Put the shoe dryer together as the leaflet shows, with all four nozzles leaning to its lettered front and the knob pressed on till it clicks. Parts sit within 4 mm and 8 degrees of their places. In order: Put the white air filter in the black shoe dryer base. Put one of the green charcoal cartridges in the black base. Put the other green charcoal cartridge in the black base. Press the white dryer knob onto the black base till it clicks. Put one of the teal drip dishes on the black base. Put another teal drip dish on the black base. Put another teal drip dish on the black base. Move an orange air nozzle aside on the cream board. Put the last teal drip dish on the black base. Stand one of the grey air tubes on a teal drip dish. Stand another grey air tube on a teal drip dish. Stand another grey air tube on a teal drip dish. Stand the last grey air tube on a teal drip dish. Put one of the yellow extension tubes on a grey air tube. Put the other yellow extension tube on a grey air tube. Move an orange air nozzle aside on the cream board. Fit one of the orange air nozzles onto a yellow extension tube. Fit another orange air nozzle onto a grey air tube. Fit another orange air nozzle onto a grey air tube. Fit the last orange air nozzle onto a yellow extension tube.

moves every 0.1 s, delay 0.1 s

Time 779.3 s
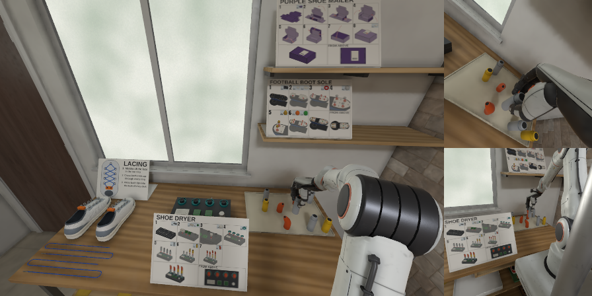C527 R599658411500600499499501600027t522542677i534589678m509592678r486558581l470559574e563547294

R435488511500497500500
R433490511500498500500
R434490511500498500500r500502499
R436491511500497501500
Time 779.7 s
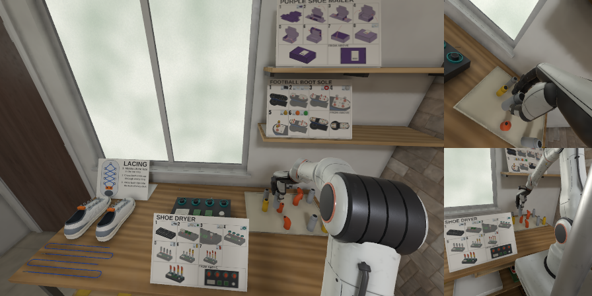C527 R575654415500600499496501600027t522542677i534589678m509592678r486560580l469559572e556545293

R436491511501497501500
R435493511500497501500
R433495511500497501500
R435497511500497501500
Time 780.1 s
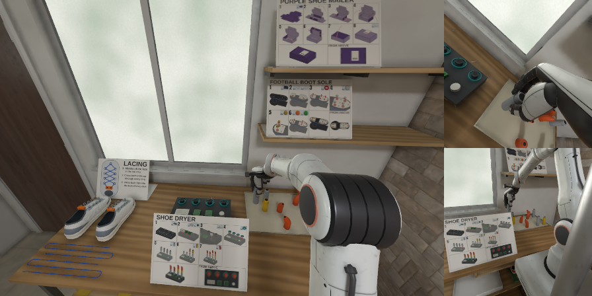C527 R543651421501600499492501600027t522542677i534589678m509592678r486561579l469559572e546545294

R435498511501497501500
R435499512501497501500
R436502511
R435504511501498501500
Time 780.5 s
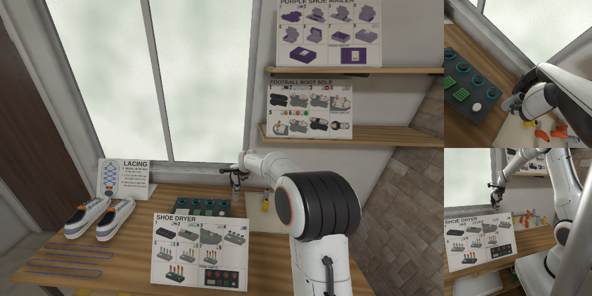C527 R515651426501600499488501599027t522542677i534589678m509592678r486561579l469559572e537549300

R436505511501497501500
R437506510501497501500
R436508511501497501500
R436509511501497501500
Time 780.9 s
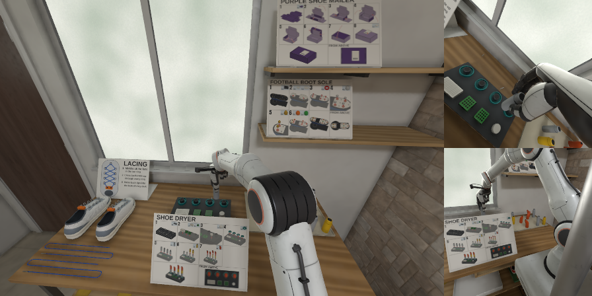C527 R486654431501600499484501599027t522542677i534589678m509592678r486561579l469559572e526556308

R437508511501497501500
R438508511
R439508511501498501500
R442509510
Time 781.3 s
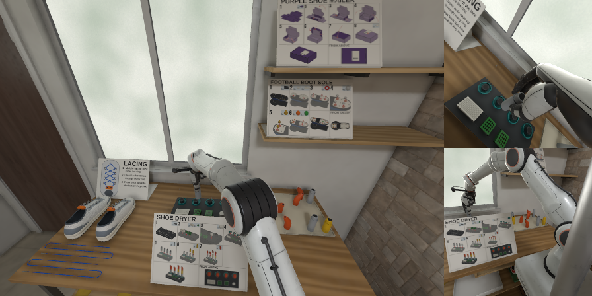C527 R462657435501600498481502598027t522542677i534589678m509592678r486561579l469559572e516566314

R451509508
R465510506502499501500
R479510504
R492506502
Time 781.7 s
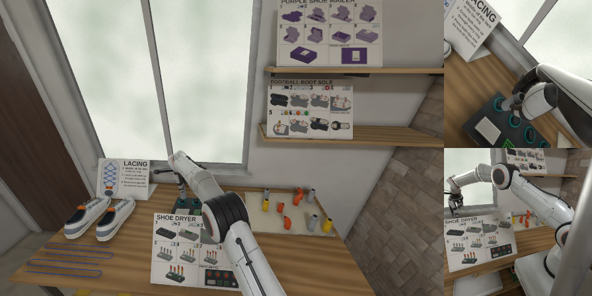C527 R440663439501600499479501598027t522542677i534589678m509592678r486561579l469559572e504584321

R498502500
hold
hold
hold
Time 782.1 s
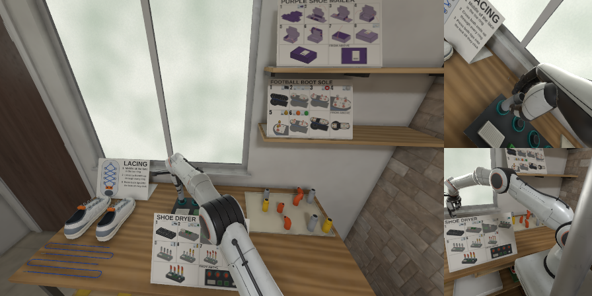C527 R438664440500600500479500598027t522542677i534589678m509592678r486561579l469559572e504585321

hold
R503498499
hold
hold
hold
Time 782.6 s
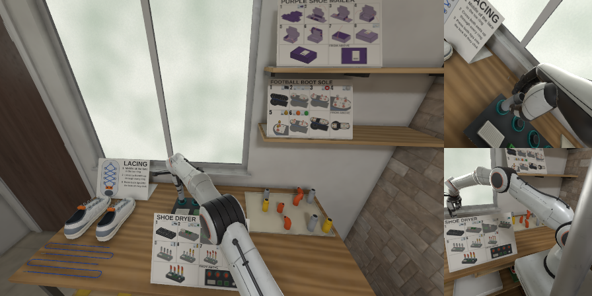C527 R438664440500600500479500598027t522542677i534589678m509592678r486561579l469559572e504584321

R501498499
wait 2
R501499499
R501502499
R501504498501500500500
R501504498
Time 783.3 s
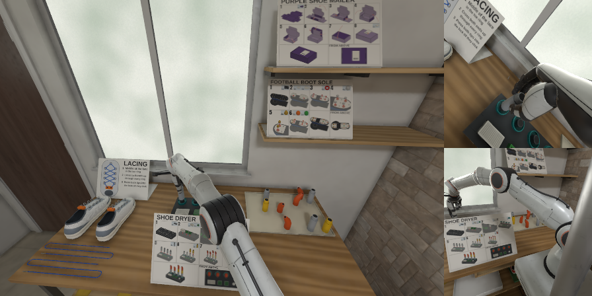C527 R438665440500600500479500598027t522542677i534589678m509592678r486561579l469559572e504584321

R501503499
R501504499
R501504499
R501503498
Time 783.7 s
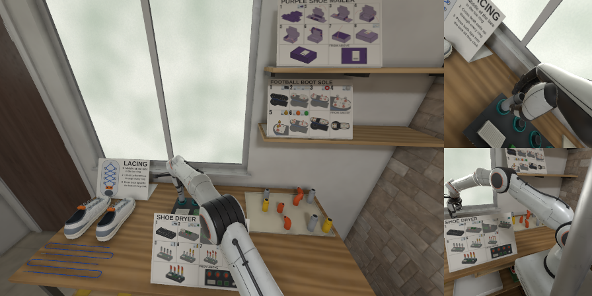C527 R438668440500600500479500598027t522542677i534589678m509592678r486561579l469559572e504585321

R501504499
R501504499
R501504499
R501504499
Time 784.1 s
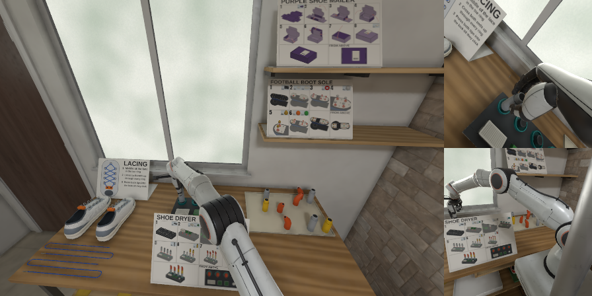C527 R438670440500600500479500598027t522542677i534589678m509592678r486561579l469559572e504585321

R501504499
R501503499
R501502498
hold
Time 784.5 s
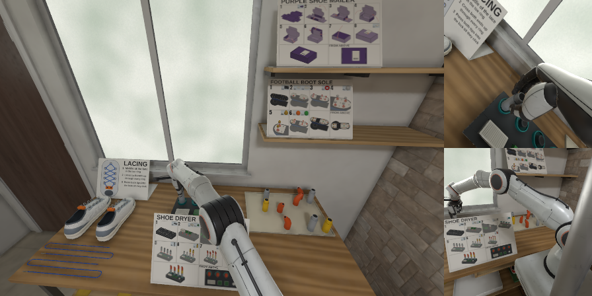C527 R438672440500600500479500598027t522542677i534589678m509592678r486561579l469559572e503586321

R501499499
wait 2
Rt501508498i499496499m500496499
Rt499500500i500499500m500499500
Rt500499500i500501500m500501500
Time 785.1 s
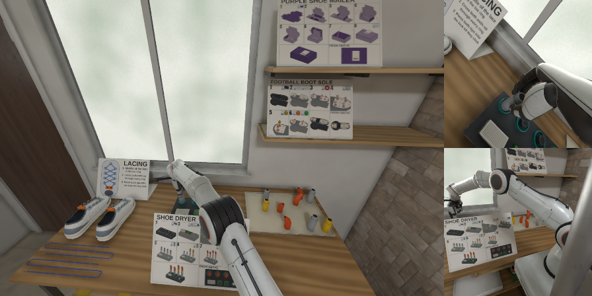C527 R438672440500600500479500598028t521541677i534589678m509592678r486561579l469559572e503586321

R501496499t500499500i500502500m500502500
R501485499t500499500i500503500m500503500
R503473498t500498500i500503500m500503500
R511467498t500493500i500508500m500507500r500498505l500498505
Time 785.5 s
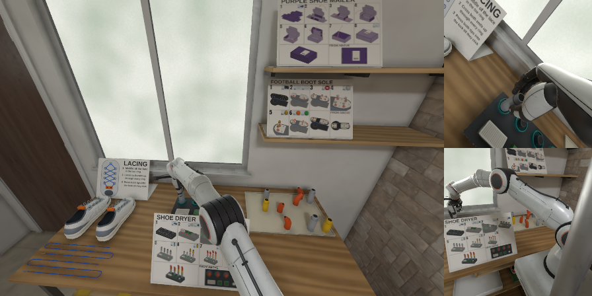C527 R439667440500600501479499598033t521539677i534593678m509596678r486561579l469559572e504584320

R521470497m500504500
R537477496r500498509l501498508
R551483496r500498507
R560489495r500500505l500500504
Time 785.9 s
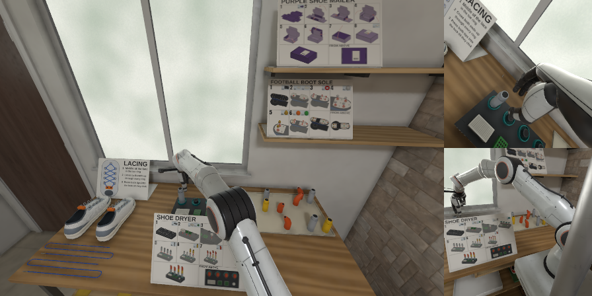C527 R453657439500600501479499598045t521533677i534599678m509600678r486558589l470556580e512571316

R564493494499499500500r500500503l500500502
R564495494r500500503l500500502
R566495495
R567495495r500499502l501499502
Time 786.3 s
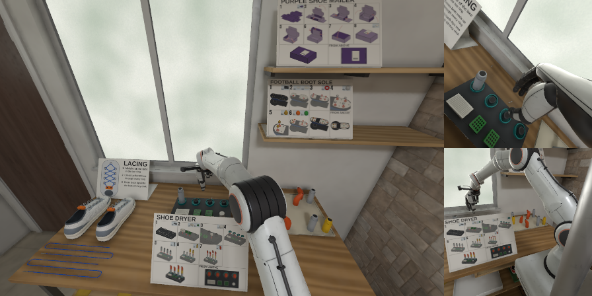C527 R481655437500600501478499598045t521533677i534600678m509600678r486558593l469556583e525560311

R566494495
R565495494499499500500
R564496493
R566498492
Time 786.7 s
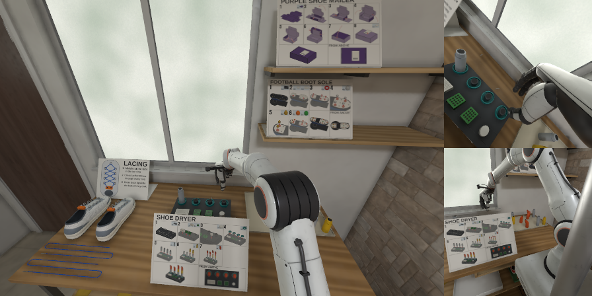C527 R508653435499600501477499597045t521533677i534600678m509600678r486557594l470555584e537553307

R566498491499500499500
R566500490
R564501488
R565504486499499500500
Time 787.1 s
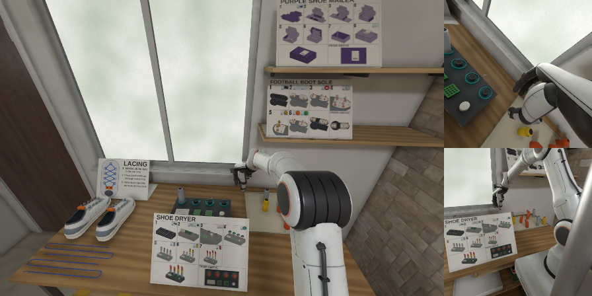C527 R536653431500600500477500597045t521533677i534600678m509600678r486557594l470555584e547550303

R564505485
R562507483
R562509481
R560510481499499499500
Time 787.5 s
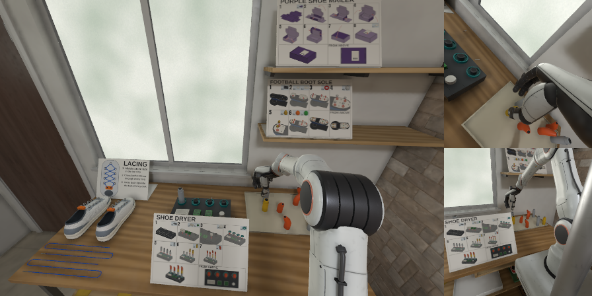C527 R563656424499600500476499597045t521533677i534600678m509600678r486557594l470555584e556550301

R560511480
R561512479
R561511478
R560511479
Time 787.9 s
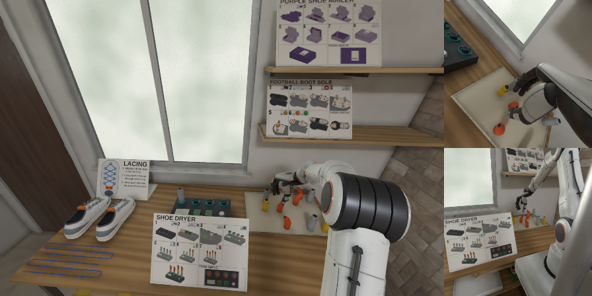C527 R586661417499600500475500597045t521533677i534600678m509600678r486557594l470555584e563551300

R559511479499499500500
R560512479
R558512479
R551511481
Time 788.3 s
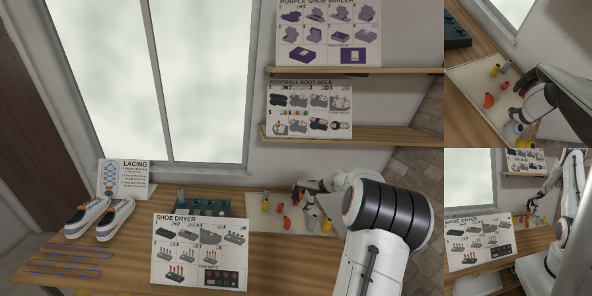C527 R612666408499600499474500596045t521533677i534600678m509600678r486557594l470555584e575555301

R543510485
R529511489
R516511494
R506506497
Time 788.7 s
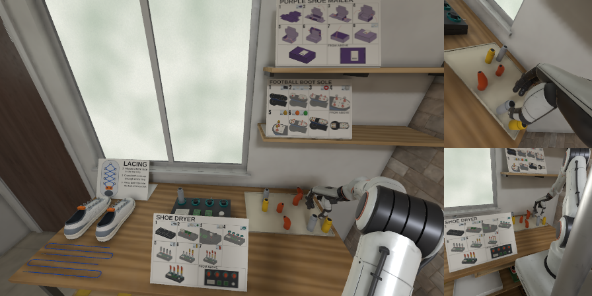C527 R629672403498600499474500596045t521533677i534600678m509600678r486557594l470555584e585561301

hold
hold
hold
hold
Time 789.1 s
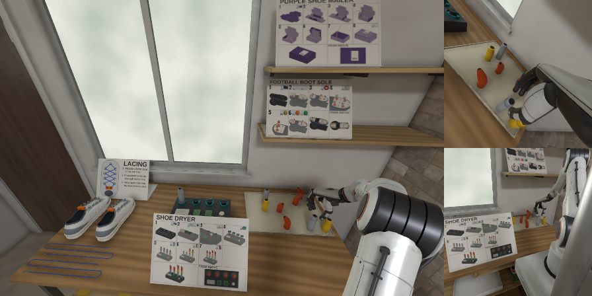C527 R630672403499600499474501597045t521533677i534600678m509600678r486557594l470555584e585561301

hold
R498499499
R497500499
hold
hold
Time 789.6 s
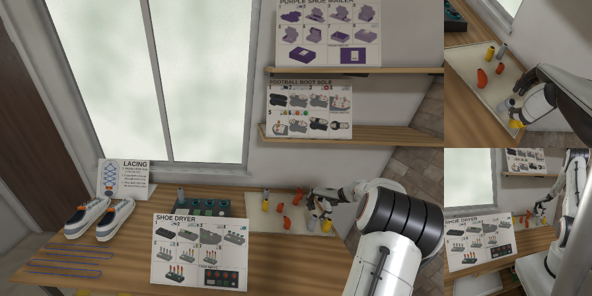C527 R629673403499600499474501597045t521533677i534600678m509600678r486557594l470555584e585561301

hold
R498507500
R497517500
R497525499
R499526499
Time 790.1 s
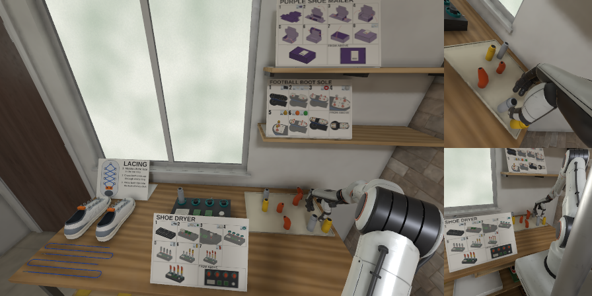C527 R629678403499600499474501597045t521533677i534600678m509600678r486557594l470555584e586563303

R499523499
R499515499
R499507499
hold
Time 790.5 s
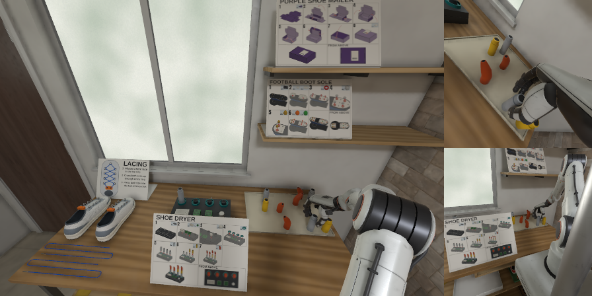C527 R628687403499600499474501597045t521533677i534600678m509600678r486557594l470555584e588566305

hold
hold
Rt500507500i500494500m500494500
hold
Rt500506500i500493500m500494500
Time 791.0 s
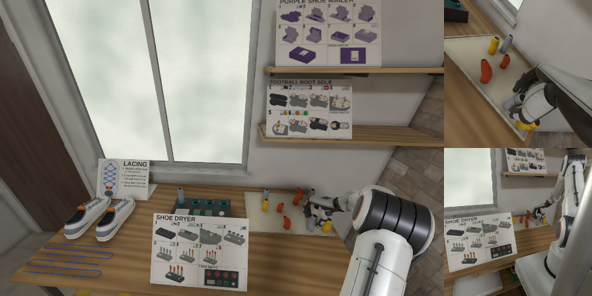C527 R628687403499600499474501597038t521536677i534596678m509596678r486557594l470555584e588566305

Rt500506500i500494500m500494500
Rt500502500i500494500m500494500
Rt500500499i500493499m500499499
Ri500493500
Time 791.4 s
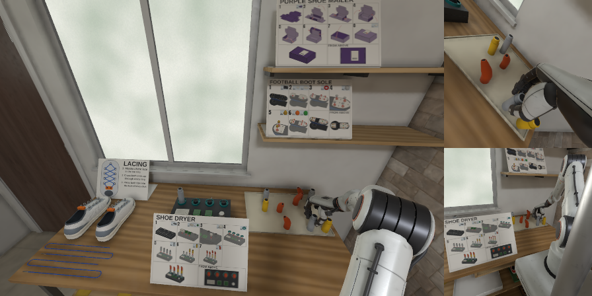C527 R628687403499600499474501597029t521539678i534588678m509592679r486557594l470555584e588566305

Rt500505499i499499500m500497499
Rt501512498i499498499m500494499r500500498l500500499
Rt501516497i499496498m500493498r500500496l501500496
R500492499t501514497r500500496
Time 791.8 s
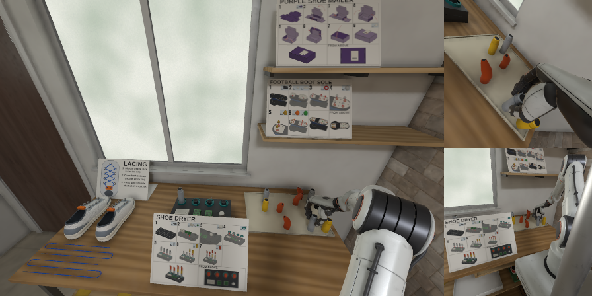C527 R628687403499600499474501597028t521540677i534587679m509591678r486557593l470555584e588566305

R500479499m499493497r500500496l501501496
R498466500i499494498m499492497r500500496l501501496
R493458502t501514497r500500496
R484459505t501515496m500491497r500501496l500501497
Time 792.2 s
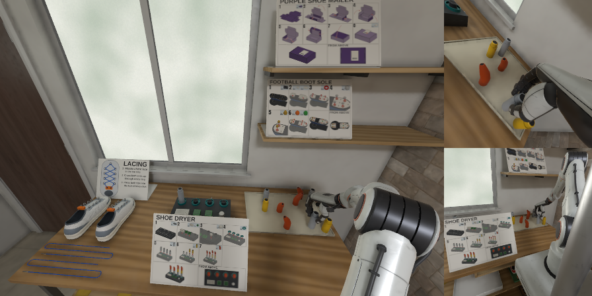C527 R628677403499600499474500597027t521541677i534586678m509591678r486557587l470556578e584561302

R472465509t501517496i498493498r500501496l500501497
R458473514r499501496l500501497
R448480519r499501497l500501497
R442485521r499502497
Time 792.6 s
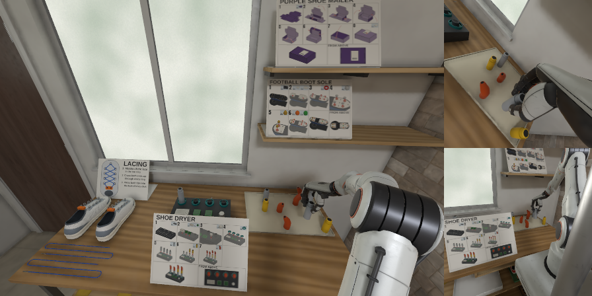C527 R617665407499600499474501597026t521541677i534586678m509591678r486558583l470558575e578556300

R440488521500501500500
R441487521r500502499l500501499
R441488521
R442489520r500502499
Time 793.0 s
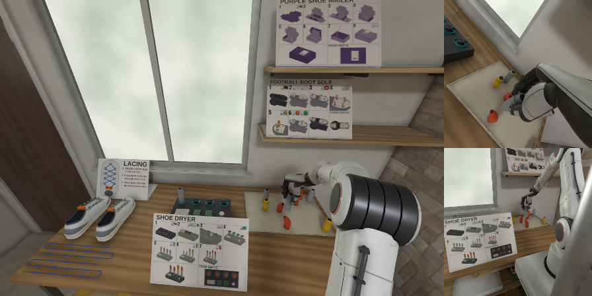C527 R589658417500600499475501597026t522541677i534586678m509591678r486560580l469559572e564551301

R440490520
R440490519501501501500
R439491518
R439493516
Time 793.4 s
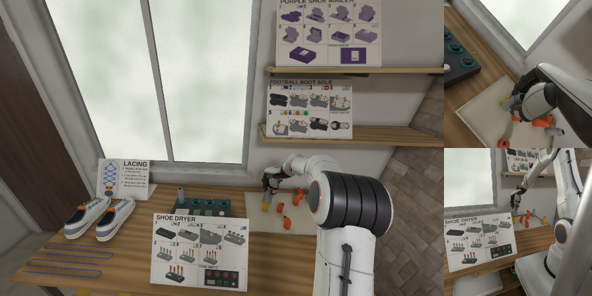C527 R563655426499600498476501597026t522541677i534586678m509591678r486561580l469559572e555551303

R438496513m500490496
R438498512501501500500
R438499510
R437501509
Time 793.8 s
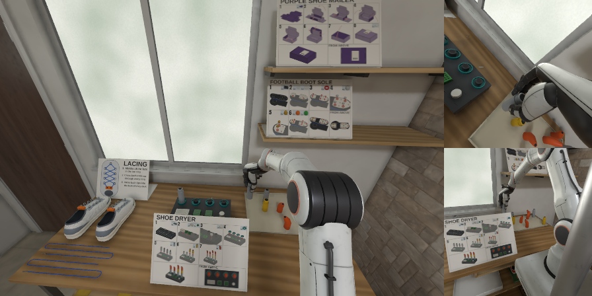C527 R536654432500600499477501597026t522541677i534586678m509591678r486561579l469559572e545552306

R436503507
R436504505501501501500
R438505504
R437505504
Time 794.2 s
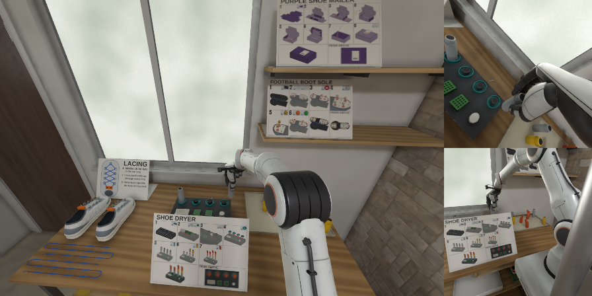C527 R509655435500600499478501598026t522541677i534586678m509591678r486561579l469559572e535555309

R437506504
R439506503
R439506503500501500500
R444506503
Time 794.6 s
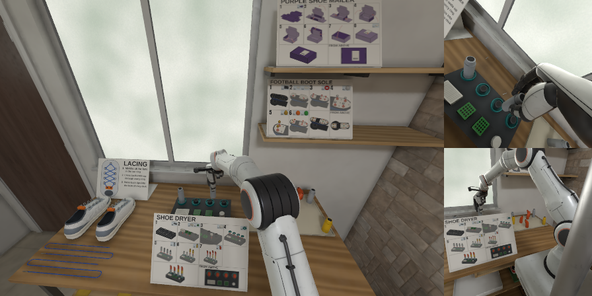C527 R481659437500600498479502598026t522541677i534586678m509591678r486561579l469559572e523563314

R450507502501500501500
R464508501
R478509500t500516496i499493498
R490507500
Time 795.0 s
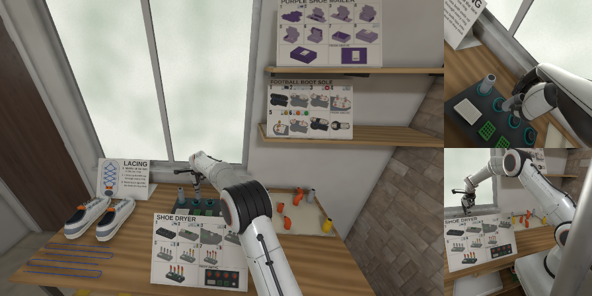C527 R463662438500600498479502598026t522541677i534586678m509591678r486561579l469559572e517569317

hold
hold
R502499499
hold
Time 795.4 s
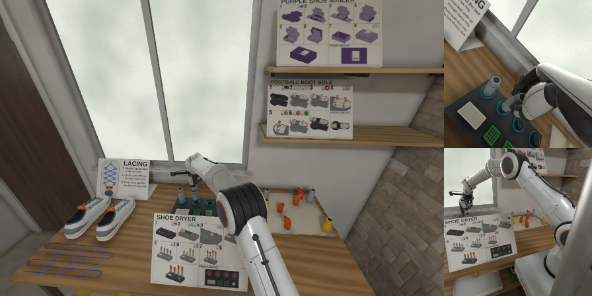C527 R460664438500600499479501598026t521541677i534586678m509591678r486561579l469559572e515571317

hold
hold
R503498499
hold
hold
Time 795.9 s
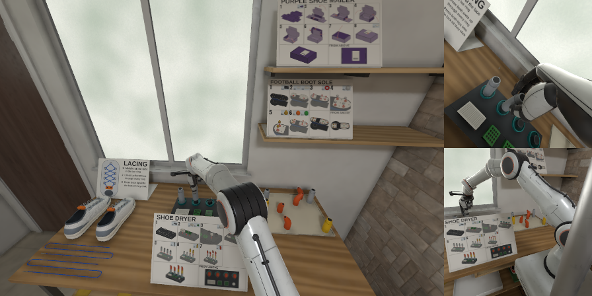C527 R461664439500600499479501598026t521541677i534586678m509591678r486561579l469559572e515570317

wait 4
R501500499
R500502499501500500500
R499504499i499494498m499489496
R499504499
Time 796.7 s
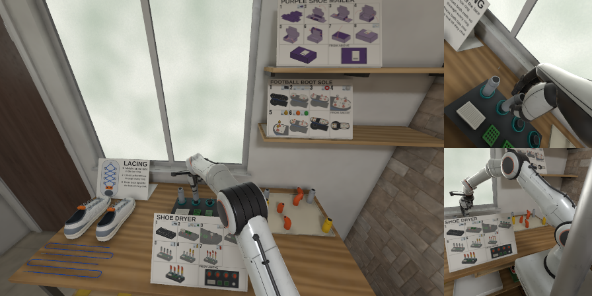C527 R461665439500600499479501598026t521541677i534586678m509591678r486561579l469559572e515571317

R501504499
R501504499501500500500
R501504499
R501504498
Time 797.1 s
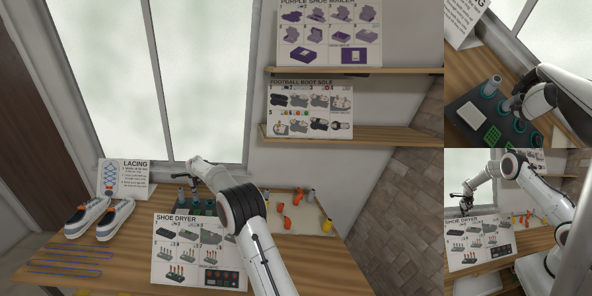C527 R460667439500600500479500598026t521541677i534586678m508591678r486561579l469559572e515571318

R502505498
R501505499
R501504500
R501504499
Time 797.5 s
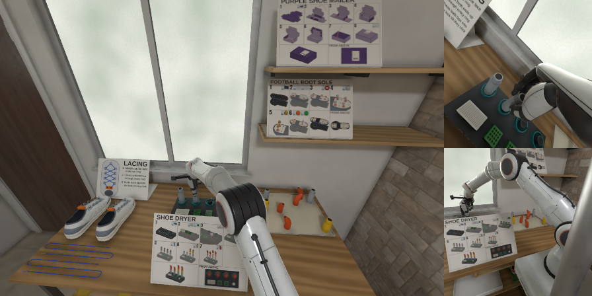C527 R460670439500600500479500598026t521541677i534586678m508591678r486561579l469559572e514572318

R501504499
R501504499
R501502499
R501500499
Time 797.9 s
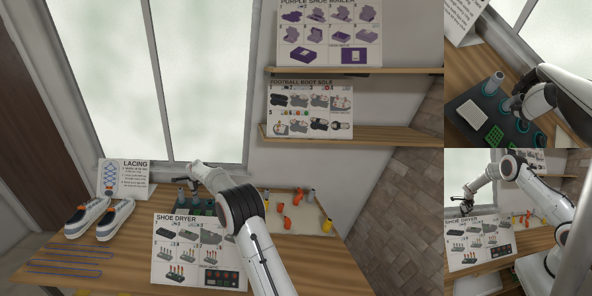C527 R460672439500600500479500598026t521541677i534586678m508591678r486561579l469559572e514573319

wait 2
R501499499t500508498i499497499m500494498
Rt500501500i500499500m500499500
Rt500499500i500501500m500501500
Rt500499500i500502500m500502500
Rt500498500i500503500m500502500
R501497499t500498500i500503500m500503500
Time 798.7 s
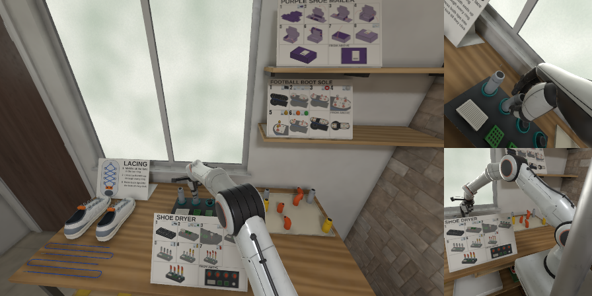C527 R460673439500600500479500598030t521539677i534588678m508593678r486561579l469559572e514573319

R501487499t500493500i500511500m500508500r500497504l501498504
R502475499t500495500m500506500r500495505l500498504
R508470499r500498508l501497508
R517473501m501500499r500499505l500499505
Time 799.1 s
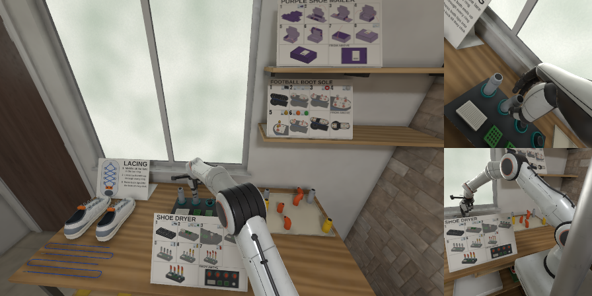C527 R460668439500600500479499598044t521533677i534597678m508599679r486558583l469557575e515571318

R530481503t500500499r500500504l500500504
R542489504r500500503l501500502
R554497505r500500503l501500502
R559502506499499500500r500500503l501500502
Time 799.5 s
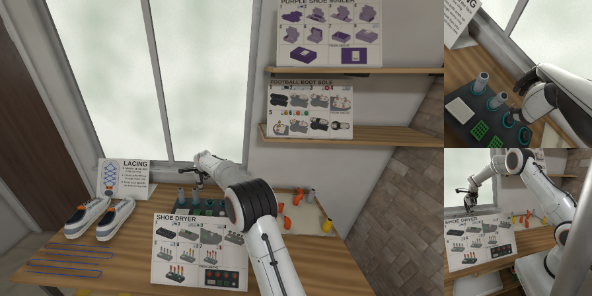C527 R472660440500600501479499598045t521533676i534599678m509599678r486557589l469556581e521566316

R561505507r500500503l500500502
R563506507
R562505507500499500500l500499501
R562504507
